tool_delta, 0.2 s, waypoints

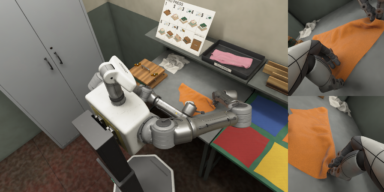R 367 1234 909, 0 100 0, -21 0 98, 0, tips 17 41 135, 27 52 135, 6 51 134, -11 46 60. L 179 1253 856, 0 100 3, -14 3 -99, 36, tips 14 -25 134, 26 -77 136, 7 -77 135, -11 -43 72. Base. Camera 2050, -10 76 64, 99 14 0

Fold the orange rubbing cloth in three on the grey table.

R503500501500500500500t502522491i496490496m500493496r500499501 L499500503501500500501t500500500i500500500m500500500r500500499 B500500500
